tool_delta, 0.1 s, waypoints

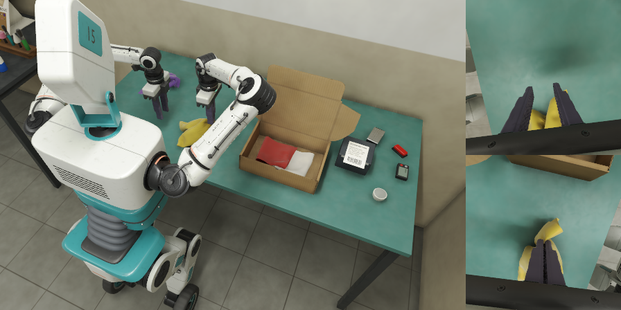R -79 895 905, 0 100 0, -34 0 -94, 2. L -283 923 978, 0 100 0, 34 0 94, 39. Base. Camera 1018, 0 77 63, 100 -1 0

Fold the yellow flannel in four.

R500500500501499499498 L489495501500499501500 B500500500
